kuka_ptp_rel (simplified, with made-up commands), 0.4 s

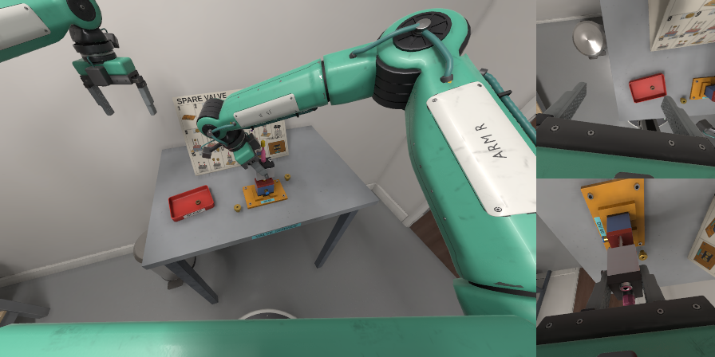R joints 115 -2 -115 87 -76 94 -26, 561 19 143, 15 -48 -86, 96 29 0, 40. L joints 124 50 -109 83 110 -100 31, 625 378 302, 0 0 -100, 0 -100 0, 110. Torso joints 587. Camera 137 1 529, 69 -1 -72, -1 -100 0

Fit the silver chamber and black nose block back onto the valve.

R: PTP_REL {A1 -0.64, A2 -0.13, A3 -0.52, A4 0.49, A5 -0.97, A6 -0.89, A7 0.45}
R: GRIP(29.8)
